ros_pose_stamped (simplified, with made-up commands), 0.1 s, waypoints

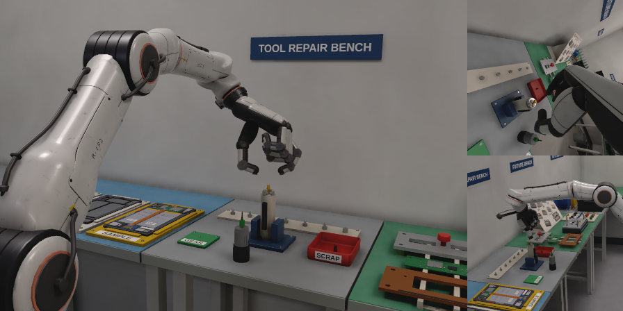R 722 -105 176, -29 -13 -95, 40 -92 1, 27, tips 24 33 155, 24 100 157, 9 62 104, -14 59 90, -31 57 82. Camera -304 -425 422, 91 37 -18, 37 -93 1
pose: {position: {x: 0.7224, y: -0.1053, z: 0.1756}, orientation: {x: 0.967, y: 0.200, z: -0.156, w: 0.035}}
gripper: {position: 0.0266}
thumb: {thumb_x: 0.0235, thumb_y: 0.0329, thumb_z: 0.1552}
index: {index_x: 0.0239, index_y: 0.0996, index_z: 0.1568}
middle: {middle_x: 0.0088, middle_y: 0.0621, middle_z: 0.1038}
ring: {ring_x: -0.0140, ring_y: 0.0586, ring_z: 0.0896}
little: {little_x: -0.0311, little_y: 0.0568, little_z: 0.0820}

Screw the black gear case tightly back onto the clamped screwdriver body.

pose: {position: {x: 0.7127, y: -0.0997, z: 0.1887}, orientation: {x: 0.973, y: 0.205, z: -0.102, w: 0.021}}
gripper: {position: 0.0264}
thumb: {thumb_x: 0.0238, thumb_y: 0.0333, thumb_z: 0.1544}
index: {index_x: 0.0238, index_y: 0.0998, index_z: 0.1568}
middle: {middle_x: 0.0088, middle_y: 0.0618, middle_z: 0.1054}
ring: {ring_x: -0.0140, ring_y: 0.0586, ring_z: 0.0925}
little: {little_x: -0.0301, little_y: 0.0564, little_z: 0.0839}
